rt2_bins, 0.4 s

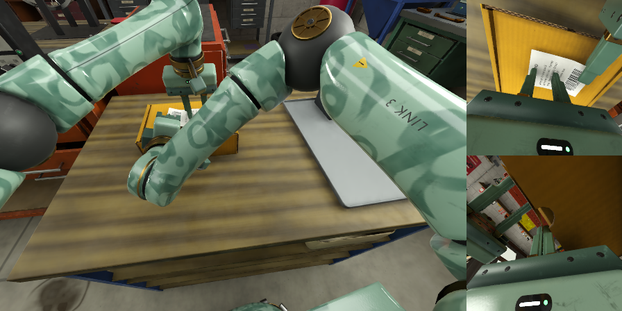R 610 37 91, 98 -8 -18, -14 35 -93, 0. L 622 -37 91, 9 -1 -100, 15 99 0, 30. Base. Head -16 50. Camera 219 -21 379, 62 -18 -77, -27 -96 0

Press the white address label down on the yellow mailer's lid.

0 128 128 128 128 128 128 255 128 128 126 128 128 128 185 128 128 128 128 128
